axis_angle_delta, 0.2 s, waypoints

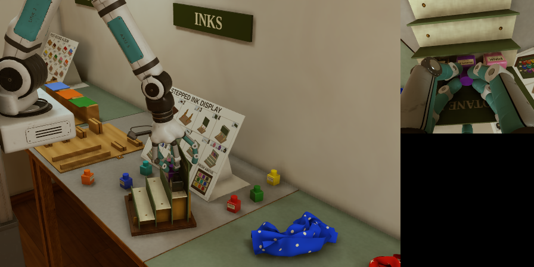R 390 -267 1022, 15 -4 -99, 97 18 14, 54, tips 0 -25 147, 15 -6 147, 9 12 148, -38 53 147, -16 -4 148. Base. Camera -229 -1285 1617, 53 75 -38, 82 -58 0

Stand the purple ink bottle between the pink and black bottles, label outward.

position: 0.1 0.0 -0.6; rotation: -0.59 -0.81 0.06 0.1; gripper: 3.9; thumb: 0.0 0.0 0.0; index: -0.6 0.3 -0.3; middle: -0.6 -0.7 -0.4; ring: 0.0 0.0 0.0; little: 1.1 0.4 -0.6
base: 0.0 0.0 0.0
